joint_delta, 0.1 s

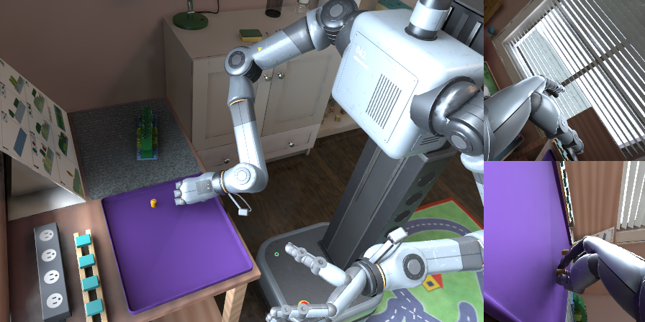R joints 49 34 -94 94 -3 -94 78, 544 -124 21, 21 -64 -74, 98 11 18, 1, tips 16 33 123, 24 57 125, 6 45 63, -14 43 57. L joints -31 32 1 129 -25 -11 150, 498 320 296, 78 -62 2, -62 -78 8, 96, tips 17 13 122, 29 -106 123, 6 -107 125, -18 -107 121. Torso joints 649. Base. Camera 731 543 849, -34 -63 -70, -92 38 10

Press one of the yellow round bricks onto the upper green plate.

R504495489487505508510499t509530487i498471484m500500500r500500500 L502500499498500500500500
